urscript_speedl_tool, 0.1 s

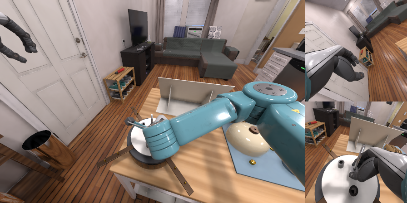R -3 377 269, -36 90 25, 58 0 82, 20, tips 14 29 124, 22 63 125, 4 64 125. L -387 80 334, -1 94 34, 5 34 -94, 33, tips 15 -23 124, 21 -71 125, 4 -71 125. Base. Head 0 39. Camera 544, 0 63 78, 100 0 0

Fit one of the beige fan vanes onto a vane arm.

speedl(in_tool([-0.003, -0.002, -0.002, -0.04, 0.01, 0.07]), a=5) # right
rq_move(243) # right
set_thumb([0.014, -0.006, 0.000]) # right
set_index([0.000, 0.000, 0.000]) # right
set_middle([0.000, 0.000, 0.000]) # right
speedl(in_tool([0.000, 0.000, 0.000, 0.00, 0.00, 0.00]), a=5) # left
rq_move(168) # left
set_thumb([0.000, 0.000, 0.000]) # left
set_index([0.000, 0.000, 0.000]) # left
set_middle([0.000, 0.000, 0.000]) # left
set_base([0.000, 0.000, 0.00])
set_head([0.00, 0.00])
